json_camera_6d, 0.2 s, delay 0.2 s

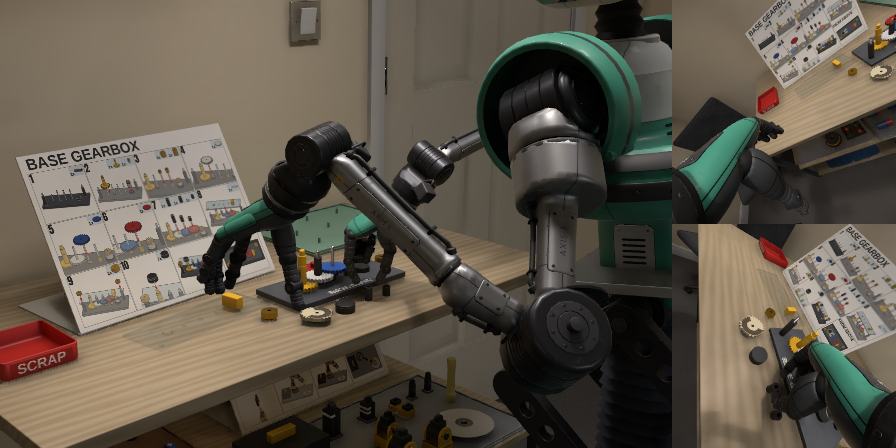R 55 90 1613, 0 96 27, -100 1 -1, 13, tips 15 27 124, 15 67 126, 7 43 74, -10 40 66, -21 39 59. L -94 83 1168, 0 96 28, 80 16 -57, 96, tips 15 12 123, 21 -106 124, 4 -106 125, -13 -107 122, -28 -104 102. Base. Camera 580, 0 -96 -28
{"right": {"position": [0.055, 0.090, 1.613], "rotation": [0.013, 0.272, -0.962, -1.000, 0.007, -0.012], "gripper": 0.013, "thumb": [0.015, 0.027, 0.124], "index": [0.015, 0.067, 0.126], "middle": [0.007, 0.043, 0.074], "ring": [-0.010, 0.040, 0.066], "little": [-0.021, 0.039, 0.059]}, "left": {"position": [-0.094, 0.083, 1.168], "rotation": [0.594, -0.226, 0.772, 0.805, 0.164, -0.571], "gripper": 0.096, "thumb": [0.015, 0.012, 0.123], "index": [0.021, -0.106, 0.124], "middle": [0.004, -0.106, 0.125], "ring": [-0.013, -0.107, 0.122], "little": [-0.028, -0.104, 0.102]}, "base": [0.000, 0.000, 0.000]}

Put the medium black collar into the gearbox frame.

{"right": {"position": [0.056, 0.110, 1.619], "rotation": [0.023, 0.272, -0.962, -1.000, 0.010, -0.021], "gripper": 0.013, "thumb": [0.015, 0.027, 0.124], "index": [0.015, 0.066, 0.125], "middle": [0.007, 0.043, 0.074], "ring": [-0.010, 0.040, 0.066], "little": [-0.021, 0.039, 0.060]}, "left": {"position": [-0.094, 0.084, 1.168], "rotation": [0.594, -0.226, 0.772, 0.805, 0.163, -0.571], "gripper": 0.096, "thumb": [0.015, 0.012, 0.123], "index": [0.021, -0.106, 0.124], "middle": [0.004, -0.106, 0.125], "ring": [-0.013, -0.107, 0.122], "little": [-0.028, -0.104, 0.102]}, "base": [0.000, 0.000, 0.000]}
